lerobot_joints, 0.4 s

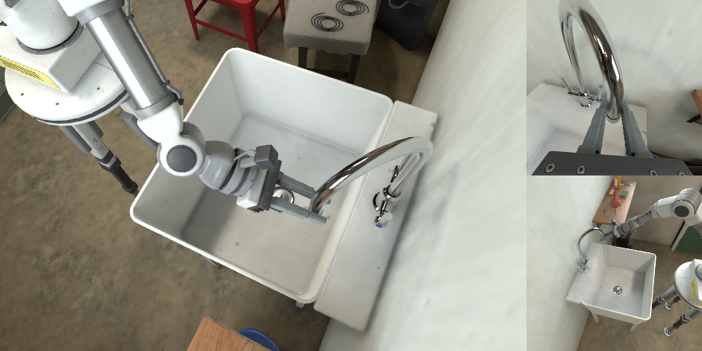R joints 8 47 -16 97 119 37 48, 705 -143 1090, 82 15 -55, 18 -98 0, 23. Torso joints 430. Camera 731 -314 1657, -22 31 -93, 90 43 -8
{"j1.pos": 8.5, "j2.pos": 47.0, "j3.pos": -16.3, "j4.pos": 96.5, "j5.pos": 119.4, "j6.pos": 37.0, "j7.pos": 48.1, "grip.pos": 28, "t1.pos": 430.1}

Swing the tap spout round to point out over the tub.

{"j1.pos": 1.7, "j2.pos": 39.9, "j3.pos": -16.3, "j4.pos": 108.8, "j5.pos": 125.0, "j6.pos": 33.4, "j7.pos": 42.3, "grip.pos": 16, "t1.pos": 430.0}
